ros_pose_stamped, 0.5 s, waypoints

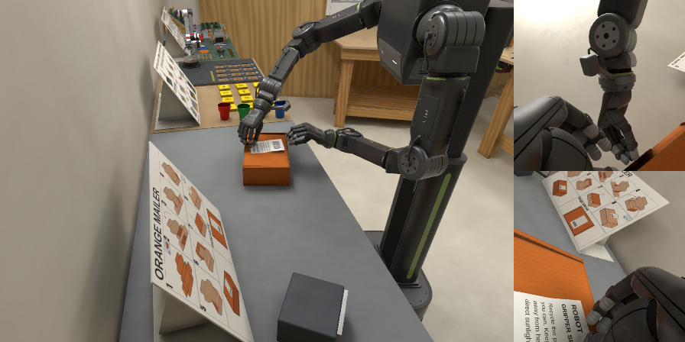R 529 2 888, 12 18 -98, 57 80 21, 9, tips 14 29 105, 18 50 105, 3 50 105, -10 51 102, -23 53 92. L 398 -7 898, 88 -1 -47, -47 1 -88, 15, tips 12 -25 105, 18 -53 106, 3 -52 105, -10 -53 102, -23 -54 92. Base. Camera 518 1003 1463, 0 -82 -57, -100 1 -1
right_pose: {position: {x: 0.5294, y: 0.0018, z: 0.8884}, orientation: {x: 0.303, y: 0.947, z: 0.103, w: 0.031}}
right_gripper: {position: 0.0087}
right_thumb: {thumb_x: 0.0142, thumb_y: 0.0290, thumb_z: 0.1049}
right_index: {index_x: 0.0175, index_y: 0.0503, index_z: 0.1054}
right_middle: {middle_x: 0.0034, middle_y: 0.0503, middle_z: 0.1054}
right_ring: {ring_x: -0.0102, ring_y: 0.0514, ring_z: 0.1024}
right_little: {little_x: -0.0227, little_y: 0.0526, little_z: 0.0916}
left_pose: {position: {x: 0.3983, y: -0.0072, z: 0.8979}, orientation: {x: -0.602, y: 0.610, z: -0.367, w: 0.363}}
left_gripper: {position: 0.0154}
left_thumb: {thumb_x: 0.0123, thumb_y: -0.0246, thumb_z: 0.1048}
left_index: {index_x: 0.0177, index_y: -0.0528, index_z: 0.1055}
left_middle: {middle_x: 0.0033, middle_y: -0.0525, middle_z: 0.1051}
left_ring: {ring_x: -0.0100, ring_y: -0.0529, ring_z: 0.1022}
left_little: {little_x: -0.0231, little_y: -0.0544, little_z: 0.0920}
base: {forward: 0.0000, left: 0.0000, turn_left: 0.000}

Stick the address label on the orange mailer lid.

right_pose: {position: {x: 0.5203, y: 0.0007, z: 0.8803}, orientation: {x: 0.303, y: 0.947, z: 0.102, w: 0.032}}
right_gripper: {position: 0.0175}
right_thumb: {thumb_x: 0.0092, thumb_y: 0.0201, thumb_z: 0.1059}
right_index: {index_x: 0.0176, index_y: 0.0505, index_z: 0.1054}
right_middle: {middle_x: 0.0034, middle_y: 0.0505, middle_z: 0.1057}
right_little: {little_x: -0.0227, little_y: 0.0530, little_z: 0.0916}
left_pose: {position: {x: 0.3745, y: 0.0217, z: 0.9213}, orientation: {x: -0.616, y: 0.623, z: -0.345, w: 0.338}}
left_gripper: {position: 0.0223}
left_thumb: {thumb_x: 0.0128, thumb_y: -0.0216, thumb_z: 0.1048}
left_index: {index_x: 0.0177, index_y: -0.0560, index_z: 0.1055}
left_middle: {middle_x: 0.0033, middle_y: -0.0566, middle_z: 0.1051}
left_ring: {ring_x: -0.0107, ring_y: -0.0570, ring_z: 0.1023}
left_little: {little_x: -0.0231, little_y: -0.0586, little_z: 0.0920}
base: {forward: 0.0001, left: 0.0000, turn_left: 0.000}
